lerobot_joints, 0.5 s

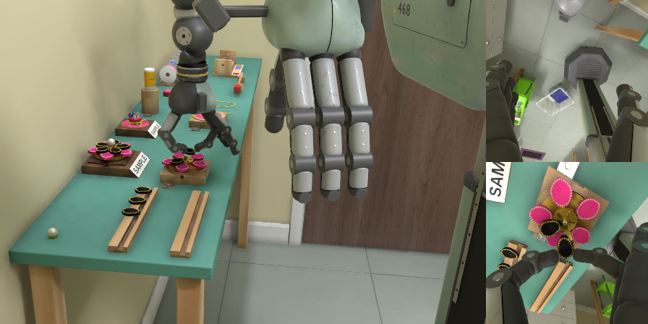R joints 103 65 -124 123 -67 -7 -49, 403 -328 66, 1 2 -100, -98 -22 -1, 15, tips 0 -19 129, 23 90 139, 0 14 131, -23 86 140. L joints -21 137 34 131 -62 34 -108, 404 268 311, 0 0 -100, 0 -100 0, 126, tips 0 76 145, 23 -74 147, 0 -74 147, -23 -74 147. Torso joints 798. Base. Camera 570 704 488, -24 -89 -39, -97 24 4
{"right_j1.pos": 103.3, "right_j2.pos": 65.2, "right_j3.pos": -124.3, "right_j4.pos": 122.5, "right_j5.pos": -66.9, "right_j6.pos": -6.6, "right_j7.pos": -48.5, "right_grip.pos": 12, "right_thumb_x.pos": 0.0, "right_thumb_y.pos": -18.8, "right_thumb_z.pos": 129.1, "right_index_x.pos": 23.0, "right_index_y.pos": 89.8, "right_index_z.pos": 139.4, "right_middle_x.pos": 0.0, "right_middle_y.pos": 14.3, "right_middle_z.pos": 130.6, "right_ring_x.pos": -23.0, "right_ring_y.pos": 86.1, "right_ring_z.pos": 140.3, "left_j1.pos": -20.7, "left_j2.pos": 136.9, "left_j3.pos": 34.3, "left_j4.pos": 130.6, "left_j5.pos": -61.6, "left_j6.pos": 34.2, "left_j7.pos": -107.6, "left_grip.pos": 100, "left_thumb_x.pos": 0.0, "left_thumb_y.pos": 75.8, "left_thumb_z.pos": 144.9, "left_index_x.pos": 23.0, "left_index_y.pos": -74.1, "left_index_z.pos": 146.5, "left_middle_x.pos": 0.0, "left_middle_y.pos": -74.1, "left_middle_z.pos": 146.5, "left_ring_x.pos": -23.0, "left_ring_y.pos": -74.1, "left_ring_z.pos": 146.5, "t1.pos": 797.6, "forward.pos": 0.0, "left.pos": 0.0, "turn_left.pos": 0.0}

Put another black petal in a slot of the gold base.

{"right_j1.pos": 101.6, "right_j2.pos": 65.8, "right_j3.pos": -124.2, "right_j4.pos": 121.7, "right_j5.pos": -66.1, "right_j6.pos": -7.5, "right_j7.pos": -53.1, "right_grip.pos": 0, "right_thumb_x.pos": 0.0, "right_thumb_y.pos": -16.8, "right_thumb_z.pos": 127.2, "right_index_x.pos": 23.0, "right_index_y.pos": 93.8, "right_index_z.pos": 136.0, "right_middle_x.pos": 0.0, "right_middle_y.pos": 9.8, "right_middle_z.pos": 128.7, "right_ring_x.pos": -23.0, "right_ring_y.pos": 86.0, "right_ring_z.pos": 140.3, "left_j1.pos": -20.5, "left_j2.pos": 136.9, "left_j3.pos": 34.3, "left_j4.pos": 130.6, "left_j5.pos": -61.6, "left_j6.pos": 34.4, "left_j7.pos": -107.6, "left_grip.pos": 100, "left_thumb_x.pos": 0.0, "left_thumb_y.pos": 75.8, "left_thumb_z.pos": 144.9, "left_index_x.pos": 23.0, "left_index_y.pos": -74.1, "left_index_z.pos": 146.5, "left_middle_x.pos": 0.0, "left_middle_y.pos": -74.1, "left_middle_z.pos": 146.5, "left_ring_x.pos": -23.0, "left_ring_y.pos": -74.1, "left_ring_z.pos": 146.5, "t1.pos": 796.7, "forward.pos": 0.1, "left.pos": 0.0, "turn_left.pos": 0.0}
